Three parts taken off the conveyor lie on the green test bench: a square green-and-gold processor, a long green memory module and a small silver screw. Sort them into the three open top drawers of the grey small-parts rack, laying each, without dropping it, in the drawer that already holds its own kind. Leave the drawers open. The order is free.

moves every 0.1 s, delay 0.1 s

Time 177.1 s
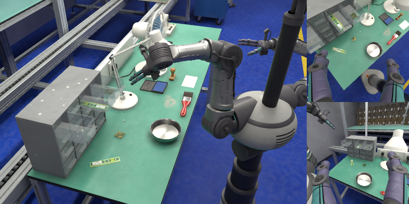C536 R595638527401507486486497599083t500450596i508549597m492549597e687658528 L496636468472577558588496548083t500550596i508451597m492451597e559613463

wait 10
L498504501500498500500t500496500i500504500m500504500
L495510501499496501500t500493500i500507500m500507500
L491520503499493501500t500490497i500510497m500510497
L487529505499489501500t500489493i500511493m500511493e500503509
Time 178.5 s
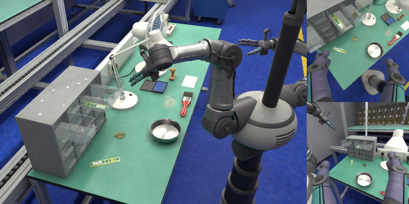C536 R595638527401507486486497599083t500450596i508549597m492549597e687658528 L495639468468577556585497552078t500545596i508456597m492456597e559613466

L484536506498486502500t500490492i500511491m500511491e500503510
L482541506498484502500t500491491i500511490m500511490e496503511
L480543507498483502500t500491493i500509493m500509493e492503510
L480543507497483502500t500495496i500503496m500503496e489503507
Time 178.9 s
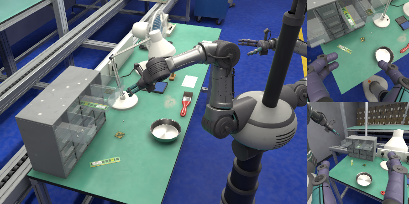C536 R595638527401507486486497599083t500450596i508549597m492549597e687658528 L487656471456577546572501569050t500532587i508471587m492471587e558615470

L480543507497483503500t500499498i500503499m500503499e485501500
L480543506498483503500t500498499e479499490
L480543506498483502500t500497500e470497475
L480542506497484502500t500497500e460499459
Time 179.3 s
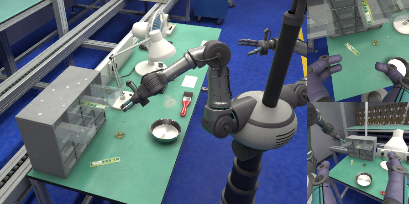C536 R595638527401507486486497599083t500450596i508549597m492549597e687659528 L478675474443577529552506585043t500528584i508474585m492474585e548614465

L484533505497487502500e460504463
L488525504498489502500e467509478
L490522504499491502500e472511492
L488524504499490502500e473514506
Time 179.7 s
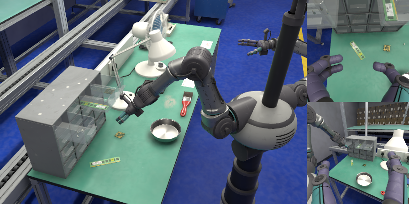C536 R595638527401507486486497599083t500450596i508549597m492549597e687659528 L472690476437576516535509593040t500526584i508475585m492475585e533617454

L484533505498487502500e469521519
L480541507498485503500e466529527
L479543507498484503500e468535531
L480543507498483502500e474538534
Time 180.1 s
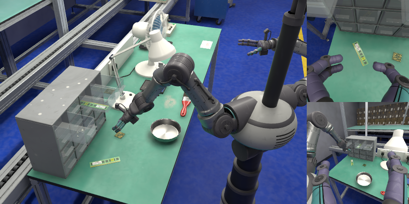C536 R595638527401507486486497599083t500450596i508549597m492549597e687659528 L464705479433574500515513598040t500526584i508475585m492475585e519629465

L480543507498483502500e480543536
L481544507497484502500e484548533
L483546506498486502500
L487546505499489502500
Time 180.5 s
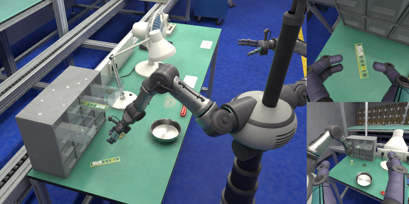C536 R595638527401507486486497599083t500450596i508549597m492549597e687659528 L455725481433572481489516598040t500526584i508475585m492475585e511650479

L493541502499494501500
L498533500
L499523500
L500513500500500500500
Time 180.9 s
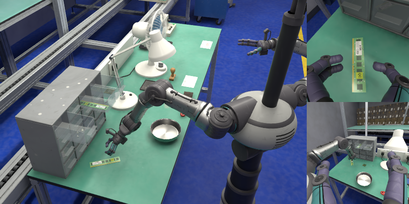C536 R595638527401507486486497599083t500450596i508549597m492549597e687658528 L452741482434571475481517597040t500526584i508475585m492475585e509665483

L500505500
hold
hold
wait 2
L498503498
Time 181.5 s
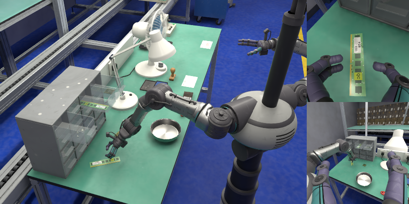C536 R595638527401507486486497599083t500450596i508549597m492549597e687659528 L452744482434571474481517597040t500526584i508475585m492475585e509667483

L496507497
L494512495
L492515494
L494514495
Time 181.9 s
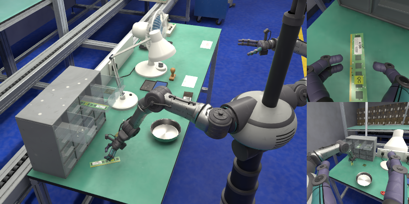C536 R595638527401507486486497599083t500450596i508549597m492549597e687659528 L450748480434571474481517597040t500526584i508475585m492475585e508672481

L497511497
L499508499
L499507500
L499506500
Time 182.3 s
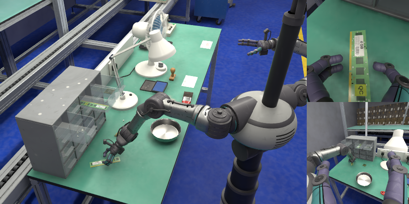C536 R595638527401507486486497599083t500450596i508549597m492549597e687658528 L449753479434571474481517597040t500526584i508475585m492475585e508677481

L500504500
Li500500499m500500499
hold
hold
Lt500498501i500504500m500504500
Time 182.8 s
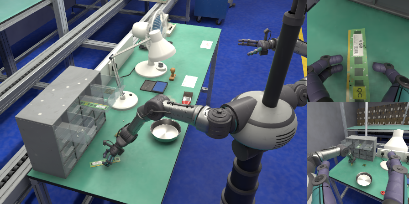C536 R595638527401507486486497599083t500450596i508549597m492549597e687659528 L449753480434571475481517597039t500525583i508475584m492475584e508678481

Lt500496501i500505500m500505500
hold
Li500505500m500505500
Li500505500m500505500
Lt500497500i500505500m500505500
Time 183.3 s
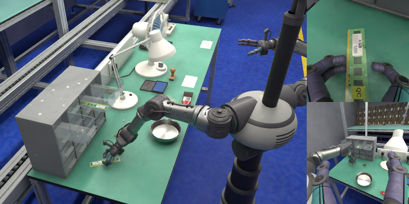C536 R595638527401507486486497599083t500450596i508549597m492549597e687659528 L449753480434571475481516597032t500524584i508480585m492480585e508678481

Lt500496500i500505500m500505500
Lt500496500i500505500m500505500
Lt500495501i500505500m500499500
Lt500497501i500505500
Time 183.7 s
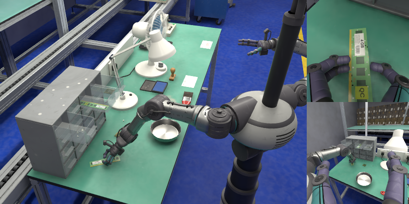C536 R595638527401507486486497599083t500450596i508549597m492549597e687659528 L449754480434571475481517597024t500521583i508486585m492485585e508678481

Lt500500501i500505500
Lt500501500i500505500
Li500505500
Li500505500
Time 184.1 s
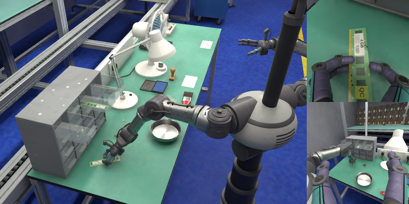C536 R595638527401507486486497599083t500450596i508549597m492549597e687659528 L449754480434571475481517597022t500521583i508492585m492483585e508678481

Li500505500
Li500505500
Lt500493500i500502499m500503499
Lt500489498i500503497m500506498
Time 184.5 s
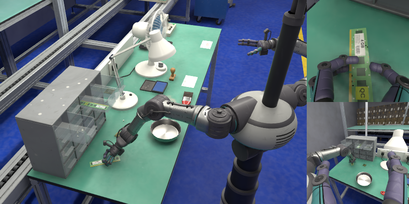C536 R595638527401507486486497599083t500450596i508549597m492549597e687658528 L449754480434571475481517597020t500521583i508497585m492483585e508678481

Lt500486496i500505496m500509497
Lm500510496
Li500504498m500512495
hold
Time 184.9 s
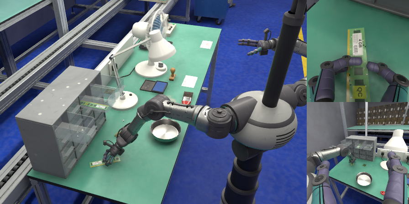C536 R595638527401507486486497599083t500450596i508549597m492549597e687658528 L449754480434571475481517597014t500517584i508501581m492481585e508678481

Le504503506
L500500498
L500498499
L500495499
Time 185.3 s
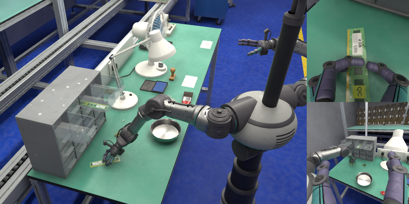C536 R595638527401507486486497599083t500450596i508549597m492549597e687659528 L449754479434571474481517597013t500516584i508503581m492481586e509678482

L500492500t500493496i500498501m500512495
L503491499t500496497i500496502m500509496
L506491498
L511485499500502499500t500496498
